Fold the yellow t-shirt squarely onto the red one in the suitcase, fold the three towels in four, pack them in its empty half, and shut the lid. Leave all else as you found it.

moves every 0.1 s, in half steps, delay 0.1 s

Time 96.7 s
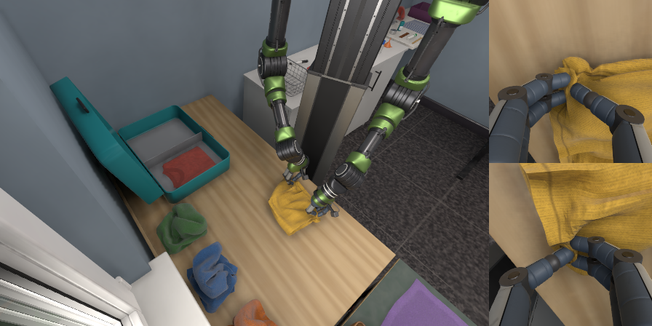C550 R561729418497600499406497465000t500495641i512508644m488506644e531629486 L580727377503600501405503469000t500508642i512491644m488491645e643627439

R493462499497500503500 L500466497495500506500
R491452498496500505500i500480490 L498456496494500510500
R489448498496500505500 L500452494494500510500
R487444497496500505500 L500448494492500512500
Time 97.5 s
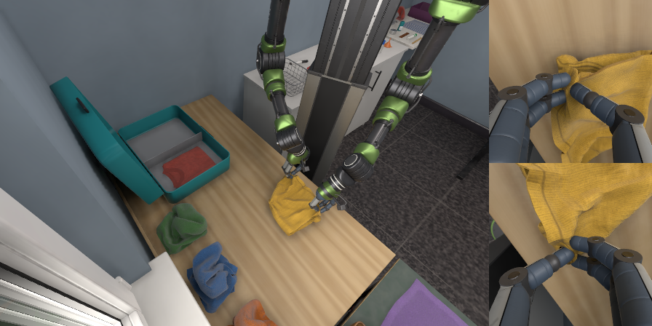C550 R557714417492600494407491465000t500495641i512508644m488506644e530627494 L579713374493600494405491469000t500508642i512492644m488491645e647625447

R467452492495500509500 L494456489492496509500
R470454492494500510500 L492458488492496509500
R471460493495500509500 L494462489
R477464496495500506500 L495468490495498506500
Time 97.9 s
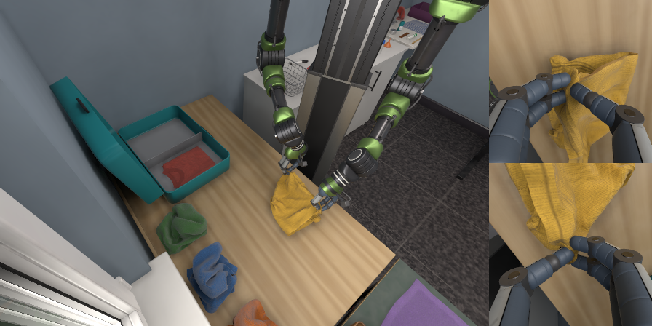C550 R552706416488599491407485466000t500495641i512508644m488506644e530627497 L578706372488599490407486467000t500508642i512492644m488491645e648624449

R484476497 L497478495
hold
hold
hold
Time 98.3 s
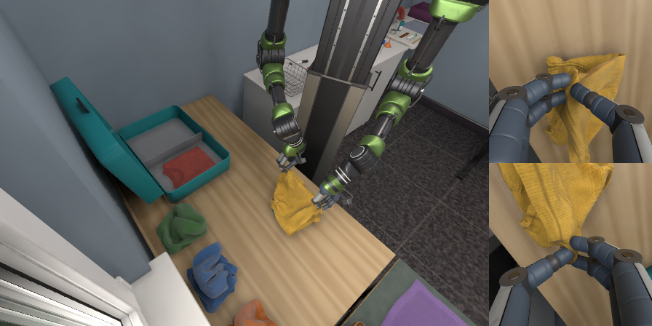C550 R549703415486598489407483466000t500495641i512508644m488506644e530626498 L577703371487598489407484467000t500508642i512492644m488491645e649624450

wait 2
R490486494499500504500 L492486493499498504500
R478472486496500507500 L485470487496498507500
R467454477491500513500 L476454479492496512500
R460446473487500515500 L470444474490496515500
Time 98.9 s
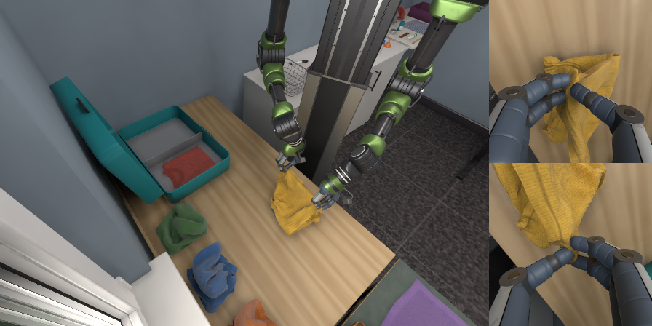C550 R547700413483598487408480466000t500495641i512508644m488506644e531626498 L575700370484598487408480466000t500508642i512492644m488491645e649624450

R454438470485500517500 L465438470488494519500
R448434468486500519500 L462432467487494521500
R447430467486500519500 L462430467487494521500
R448428465484500521500 L462428467486494519500
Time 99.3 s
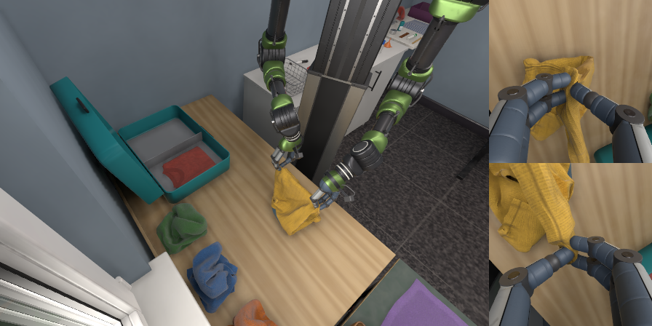C550 R539690408474595480410469468000t500495641i512508644m488506644e532626499 L569690364475595480412469465000t500508642i512492644m488491645e649624450

R450426466484502521500 L462426467486494522500
R453424469483500522500 L462424467484494524500
R454422470482500524500 L464422468483494525500
R457420473480500525500 L467420471482494527500
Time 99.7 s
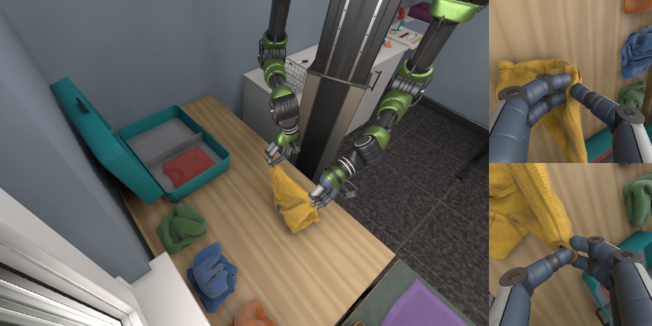C550 R531678402464589471415456472000t500495641i512508644m488506644e532626499 L563678359464589472417456465000t500508642i512492644m488491645e649624449

R457418476479500527500 L468418472482494529500
R459418477479500527500 L470418471482494529500
R460418478478500528500 L470416471482494529500
R462416477479500527500 L470416471482494529500
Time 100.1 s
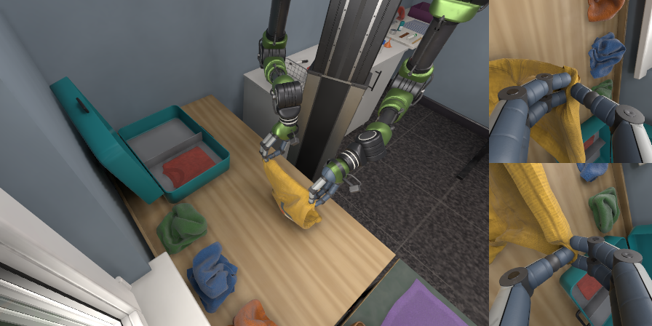C550 R524665398452579462422442478000t500495641i512508644m488506644e532626500 L558665354452579462426441468000t500508642i512492644m488491645e649624449

R463416475478500528500 L470414474479496530500
R465414477479502527500 L470416474479496530500
R467414477478502528500 L470414476478498528500
R469414478479502527500 L470412476479500527500
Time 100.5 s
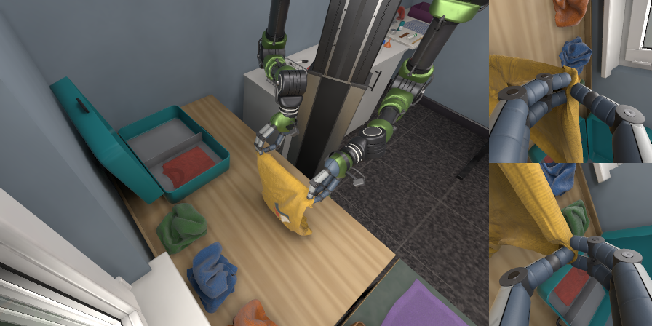C550 R518651393441566454431429485000t500495641i512508644m488506644e531626499 L553651349442566453438426473000t500508642i512492644m488491644e649625448

R470412479479500527500 L472412478479500527500
R472412481479500527500 L473412479479500527500
R475410483478500528500 L476410482478500528500
R479410484476500530500 L479408484476500530500
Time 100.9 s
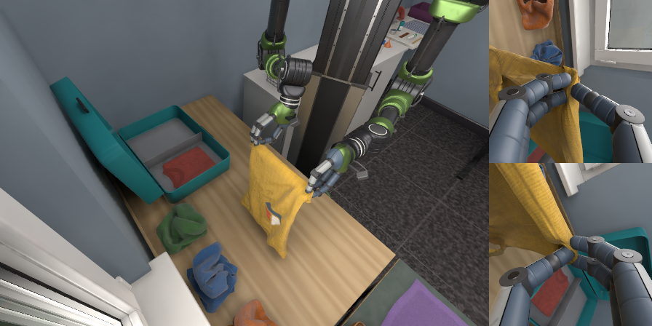C550 R513637390433551447443418494000t500495641i512508644m488506644e530626498 L548637346433552447449416482000t500508642i512492644m488491644e648625446

R484412488475500531500 L485410487476500530500
R487416491478500531500 L488414489476500530500
R491424495479500527500 L491424492479500527500
R493434496484500521500 L492434493483500522500
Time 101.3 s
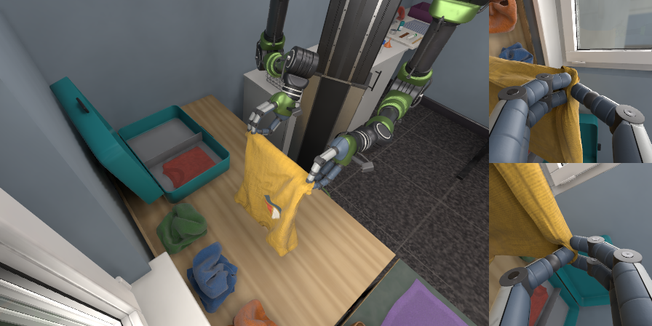C550 R510623388426533441456410505000t500495641i512508644m488506644e529627497 L545623344426534442463407493000t500508642i512492644m488491644e647626445

R496454499488500514500 L495454496
L498474499493500508500
hold
L502496501
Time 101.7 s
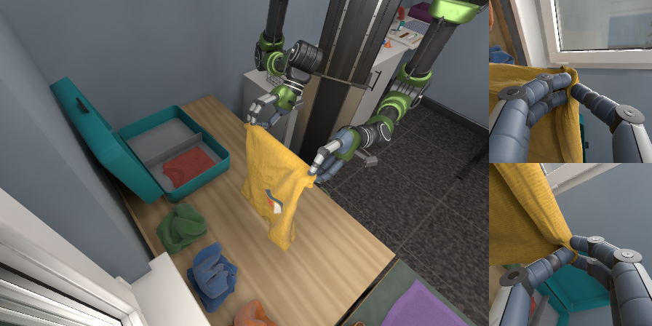C550 R510618387424526440462408509000t500495641i512508644m488506644e528627497 L544618343424526440469405498000t500508642i512492644m488491644e646626444

hold
hold
hold
hold
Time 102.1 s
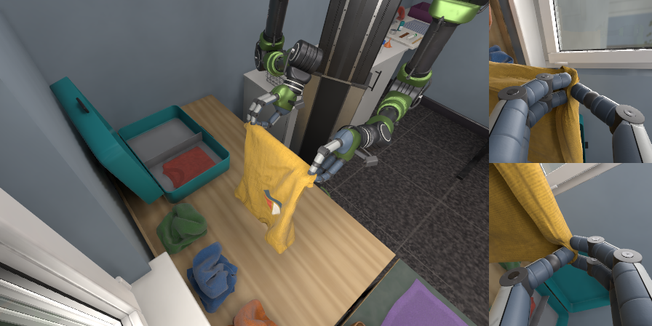C550 R510618387424525440462408509000t500495641i512508644m488506644e528627497 L544618343424526440469405498000t500508642i512492644m488491644e646626444

hold
hold
hold
hold
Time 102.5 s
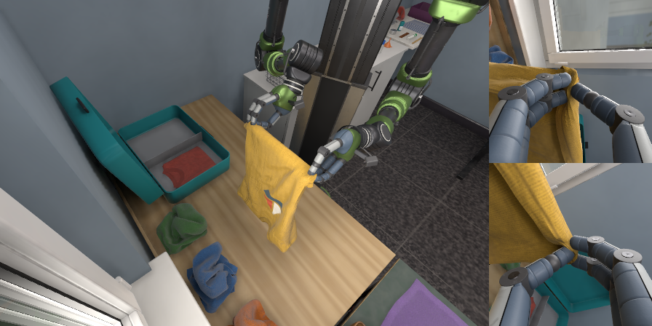C550 R510618387424525440462408509000t500495641i512508644m488506644e528627497 L544618343424526440469405498000t500508642i512492644m488491644e646626444

hold
hold
B501502500
B503512500
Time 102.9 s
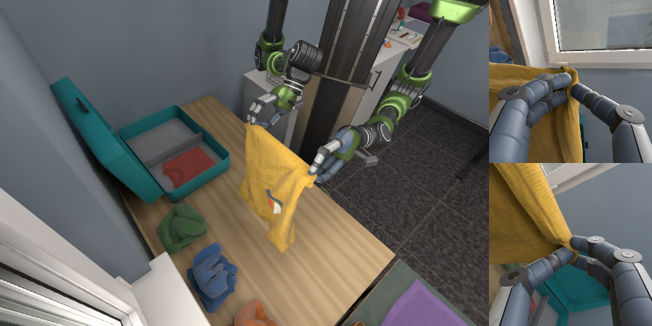C550 R510618387424525440462408509000t500495641i512508644m488506644e528627497 L544618343424526440469405498000t500508642i512492644m488491644e646626444

B507528500
B511543500
R515498489 B513550500
B513550500
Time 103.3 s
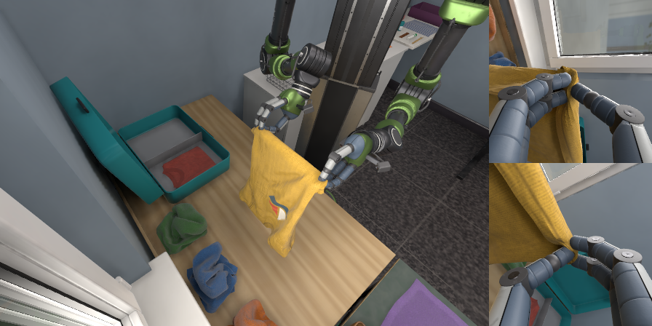C550 R520617378424525440462408510000t500495641i512508644m488506644e540627486 L555617334424526440469405498000t500508642i512492644m488491644e657626434

B511543500
B508529500
B502512500
B494503500
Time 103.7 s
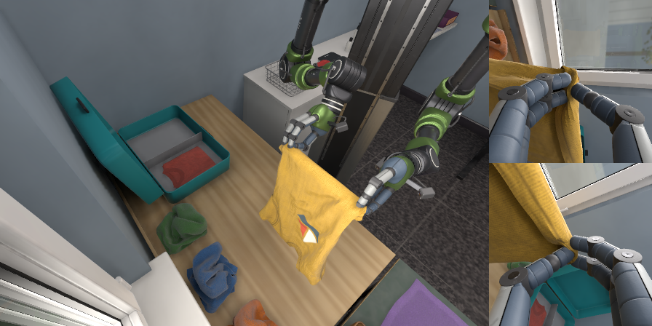C550 R533618366424525440462408509000t500495641i512508644m488506644e550626478 L568618322424526440469405497000t500508642i512492644m488491644e668626425

B485504500
B475511500
B465517500
B456523500
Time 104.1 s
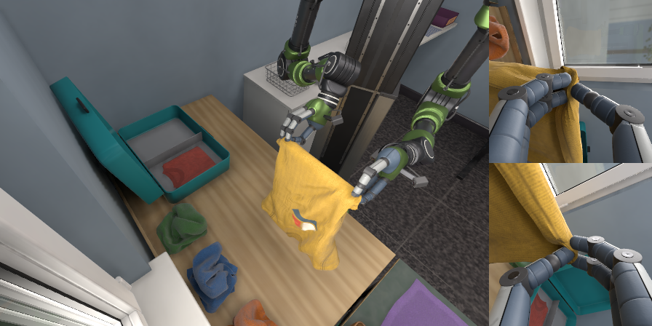C550 R536618375424526440461408510000t500495641i512508644m488506644e557626485 L570618331424527440468405498000t500508642i512492644m488491644e675626432

B449527500
B443529500
B439530500
B437530500
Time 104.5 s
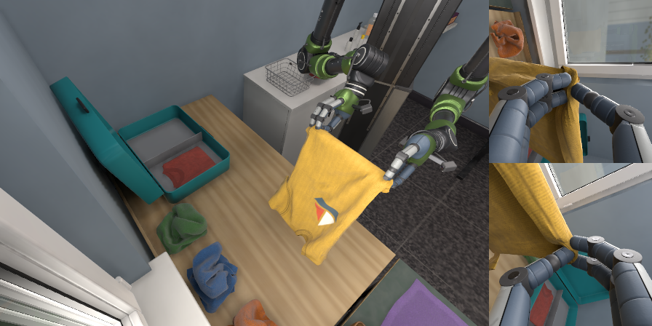C550 R560617389424525440462408509000t500495641i512508644m488506644e577626499 L594618345424526440469405498000t500508642i512492644m488491644e695626446

B436530500
B437530500
B439530500
B444528500
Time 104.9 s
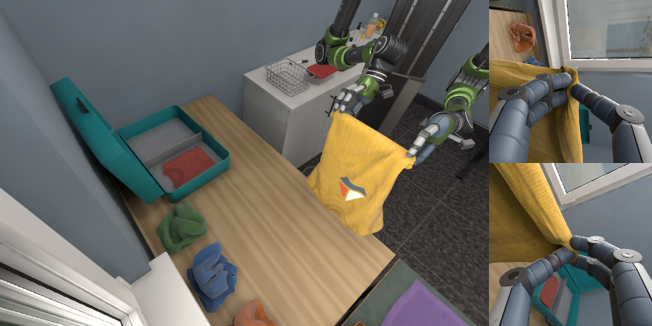C550 R581618407424525440462408509000t500495641i512508644m488506644e600627516 L616617363424526440469405498000t500508642i512492644m488491644e718626463

B450525500
B457521500
B465516500
B475511500
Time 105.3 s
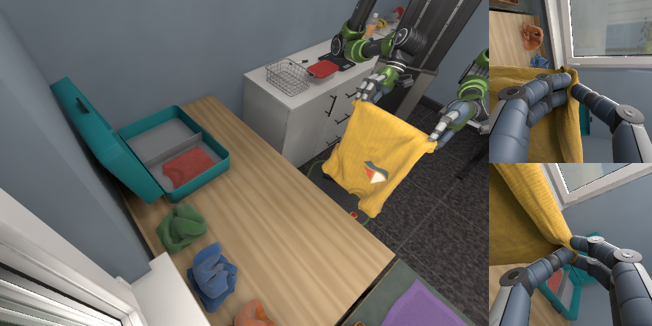C550 R599617419424525440462408510000t500495641i512508644m488506644e617627529 L634617375424526440469405498000t500508642i512492644m488491644e734626476

B486507500
hold
hold
hold
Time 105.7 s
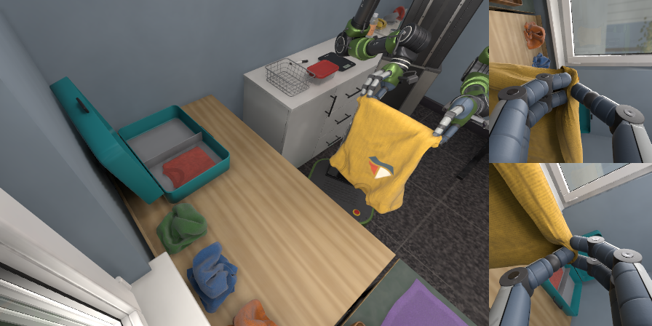C550 R602617421424525440462408509000t500495641i512508644m488506644e620627531 L636617377424526440469405498000t500508642i512492644m488491644e737626478

hold
hold
hold
hold
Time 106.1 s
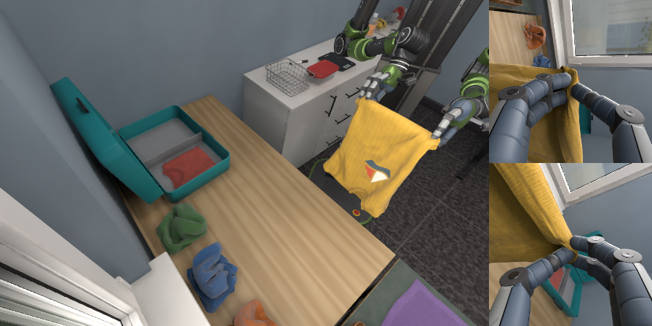C550 R601618421424525440462408509000t500495641i512508644m488506644e620627531 L636618377424526440469405498000t500508642i512492644m488491644e737626478

hold
hold
hold
hold
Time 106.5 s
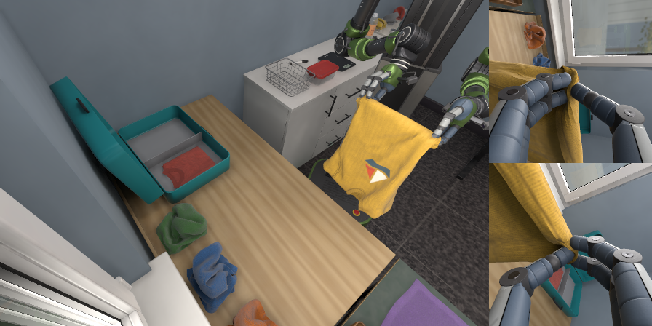C550 R601618421424525440462408509000t500495641i512508644m488506644e620627531 L636618377424526440469405498000t500508642i512492644m488491644e738626478

hold
hold
hold
hold
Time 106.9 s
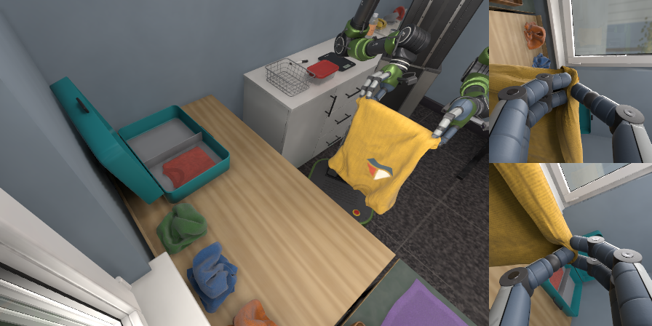C550 R601618421424525440462408509000t500495641i512508644m488506644e620627531 L636618377424526440469405498000t500508642i512492644m488491644e737626478

hold
hold
hold
R502504501 L502504501
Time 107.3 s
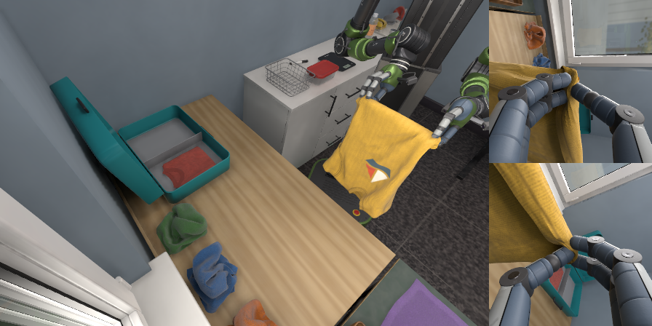C550 R601618421424525440462408509000t500495641i512508644m488506644e620627531 L636618377424526440469405498000t500508642i512492644m488491644e737626478

R502516501e500516500 L500516503e500516500
R500532503e500534500 L500532503e500534500
R500552503e500550503 L502552501e500550500
R500566503e499556507 L502566501e500556500
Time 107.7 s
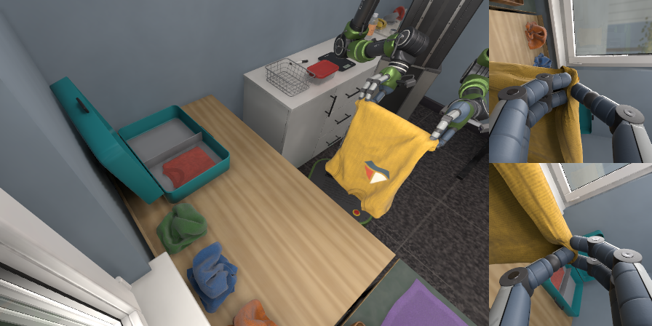C550 R601622421424525440462408509000t500495641i512508644m488506644e620630531 L636622377424526440469405498000t500508642i512492644m488491644e738630478

R500566503e498556506 L502566501e500558500
R500564503e499556504 L502564501e500558500
R500558503e499558502 L502556501e500558500
R500558503e500558500 L502556501e500558500
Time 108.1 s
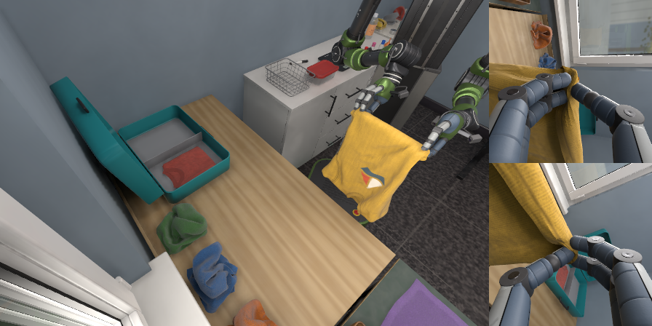C550 R601632421424525440462408509000t500495641i512508644m488506644e620639532 L636633377424526440469405498000t500508642i512492644m488491644e738639478

R502556501e500558500 L502556501e500558500
R502556501e500558500 L502554501e500558500
R502554501e500558500 L502554501e500558500
R500552503e501558498 L502550501e500558500
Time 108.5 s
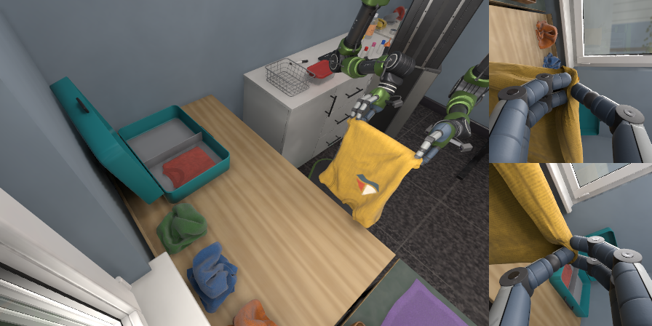C550 R601642421424525440462408509000t500495641i512508644m488506644e620648532 L636642377424526440469405498000t500508642i512492644m488491644e738648478

R500542503e501558493 L502542501e498558499
R500526503e502542494 L502526501e498540499
hold
hold
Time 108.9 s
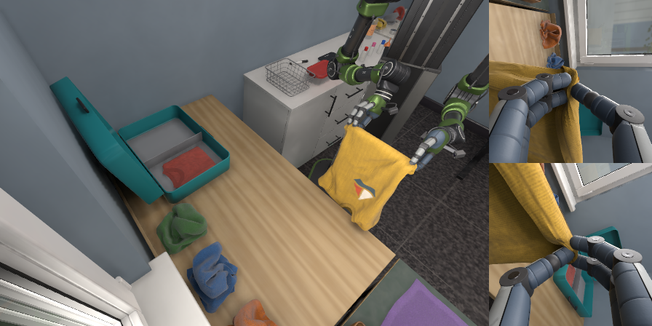C550 R601647421424525440462408509000t500495641i512508644m488506644e620656531 L636647377424526440469405498000t500508642i512492644m488491644e738655478

hold
hold
hold
R502518504504500495500 L503518503504500495500
